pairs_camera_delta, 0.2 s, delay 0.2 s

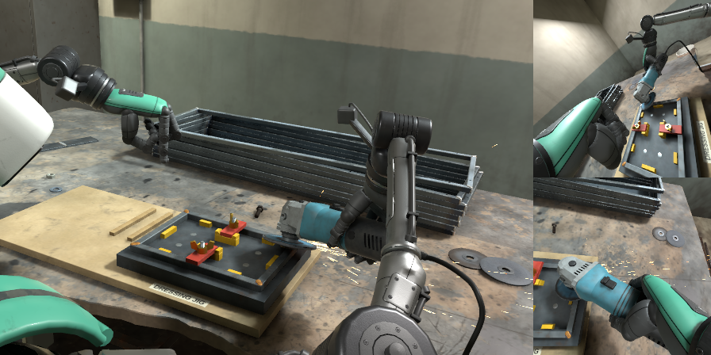R 121 108 796, -58 78 24, 61 22 76, 28, tips 22 29 122, 19 78 124, 4 65 124, -12 64 120, -27 68 109. L -178 -37 875, 27 88 38, -94 32 -7, 0, tips 21 -44 80, 18 -45 124, 6 -44 74, -10 -40 66, -23 -38 60. Base. Camera 500, 7 -93 -35

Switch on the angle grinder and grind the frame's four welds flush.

R: position x=-1 y=-4 z=-2 rotation rx=-0.5 ry=+0.1 rz=-0.4 grip=-15 thumb thumb_x=+0 thumb_y=+35 thumb_z=-16 index index_x=+1 index_y=-29 index_z=-7 middle middle_x=+1 middle_y=-7 middle_z=-3 ring ring_x=+0 ring_y=+0 ring_z=+0 little little_x=+1 little_y=-1 little_z=+0 | L: position x=-1 y=-1 z=-1 rotation rx=+0.1 ry=+0.0 rz=-0.1 thumb thumb_x=+0 thumb_y=+0 thumb_z=+0 index index_x=-1 index_y=-2 index_z=+0 middle middle_x=+0 middle_y=+0 middle_z=+0 ring ring_x=+0 ring_y=+0 ring_z=+0 little little_x=+0 little_y=+0 little_z=+0 | base forward=+0 left=+0 turn_left=+0.0
